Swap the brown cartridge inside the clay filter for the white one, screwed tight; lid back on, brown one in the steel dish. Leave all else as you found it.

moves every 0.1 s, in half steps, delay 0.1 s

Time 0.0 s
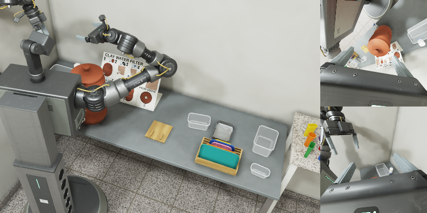C543 R415723620421523557555485582110e518745584 L367734612536592488476522595110e280695615

hold
B497500496
B491500485
B482501469
B473501454
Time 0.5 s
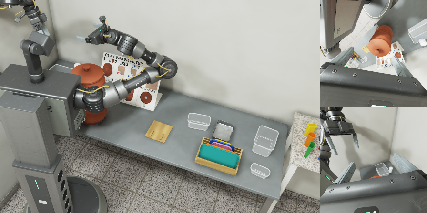C543 R416724617423523559557485580110e518745580 L368735611536592487479522595110e281695615

R504496485 B466502444
L503498490 B462502435
R500498494 B459503430
B458503430
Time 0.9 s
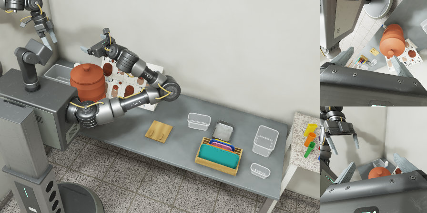C543 R428723591435523572571485569110e521745541 L380734594533593481497521598110e293695615

B459503432
B463502439
B467502446
L497500503 B474501457
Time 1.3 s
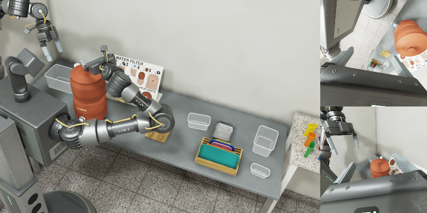C543 R434723558452523585584485551110e513745483 L387734571528593474518521596110e310695611

B482501470
R501502508 B491500486
R499502510 L501502508
hold
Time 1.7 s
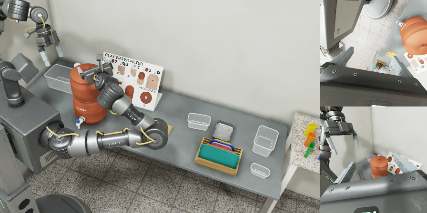C543 R434723549457523588587485546110e509745470 L388734565526593473524521595110e314695609

L500500506
hold
hold
hold
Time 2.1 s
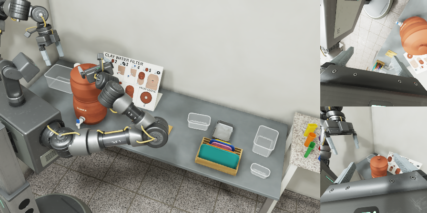C543 R434723550457523587587485547110e509745471 L388734566526592472524522595110e313695609

hold
hold
hold
hold
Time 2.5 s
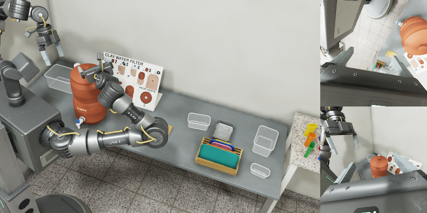C543 R434724551457523587587485547110e509745471 L388734567526592472524522595110e313695609

R500498497 L500498497
R500488500e500490500 L500488500e500490500
R500474500e500474500 L499474502e500474500
R499458502e499458502 L499458502e498458499
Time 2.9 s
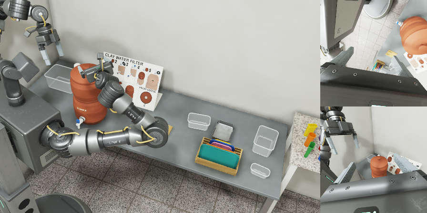C543 R434721551457523587587485547110e509742471 L389732567526592472524522595110e313692609

R497448500e499450502 L498448499e500450494
R498448499e499450502 L498448499e500452494
R500452497e499454502 L500452500e500456497
R500458500e500458500 L502458501e500458500
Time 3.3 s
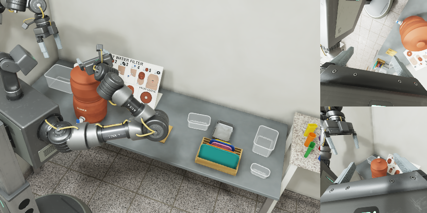C543 R434710550457523587587485547110e508732471 L388721566526592472524522595110e313682608

R499458502e500458500 L502458501e500458500
R500462500e500460500 L500462500e500460503
R500458500e500460500 L498458499e499458502
R500462500e501460498 L498462499e500460506
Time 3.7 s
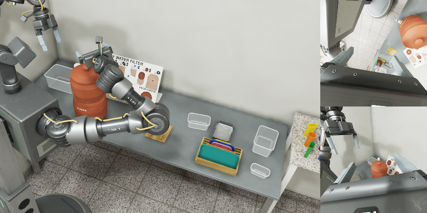C543 R434703551457523587587485547110e508726471 L389714567526592472524522595110e313676608

R498474499e503470497 L500474500e501470508
hold
hold
L500500500
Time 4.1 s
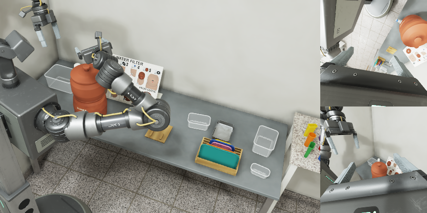C543 R434699550457523587587485547110e509720471 L388709567526592472524522595110e313670610

hold
hold
R504516517496502499462 L497514519504502501462
R510534540488502498500 L495530543508502499500e479502503
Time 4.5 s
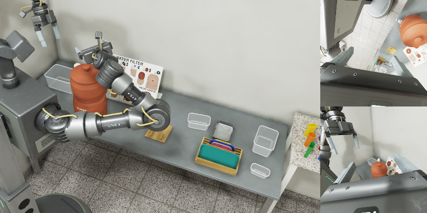C543 R434699551458524587587485546110e509720472 L388710567526593473524520595110e313670610

R517556567481504497500 L490548573514504499500e466504503
R521572586476506498500 L488562595518506500500e467510508
R518584596473508498500e493508570 L485572608523506501500
R516588598471508497500e488498566 L486574612524506499500e474514515
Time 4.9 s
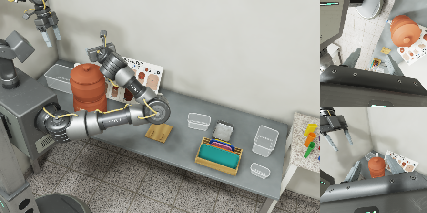C543 R438713568461538584589491545072e508722484 L386722585525595484527509596072e307672612

R509592597471510494500e482488571 L488574610526508501500e477512512
R499594594471510494500e476482577 L486574609526508501500e483516517
R485594589470512495500e467476588 L485576610524508502500e491524523
R473594587470514495500e458472593 L485576613524508502500
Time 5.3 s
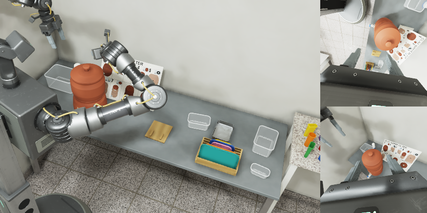C543 R438733587468557576591498541072e503719501 L383738608524597499533493594072e303676616

R460596584471514494500e447476602 L485574613524506502500
R450594578472514492500e434464602 L485574613524506502500
R439590569472514492500e423470606 L486574612524506502500
R430586564474514491500e412480609 L486574612524508502500
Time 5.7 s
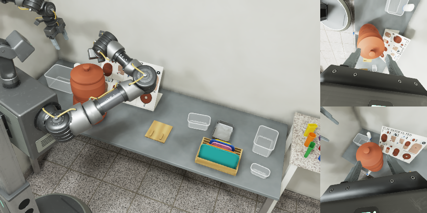C543 R430751602476571566594501533072e495715516 L381752629522597512538480590072e303681620

R425582557475514492500e405478600 L488572610524508502500
R426576553477512493500e404480589 L486572612526506504500
R439560540484510494500 L487570607526506504500
R457542526488508495500 L490564599523506504500e503554531
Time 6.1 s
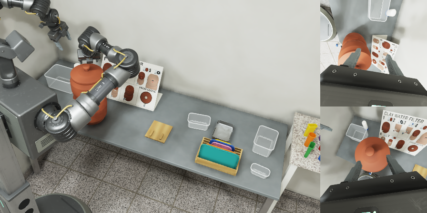C543 R414769615487583554597500524072e472711540 L377769655521594529544465583072e304693629

R480522512 L494552579519504503500
R495506503 L497536556514504502500
L499518528
L501504508
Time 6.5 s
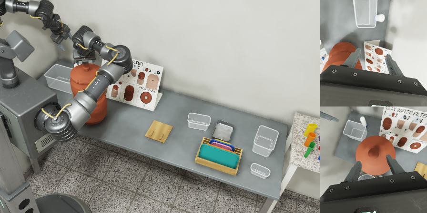C543 R411772616489585552598500522072e467712544 L376778667520591537547458578072e304700632

hold
hold
hold
R497518513
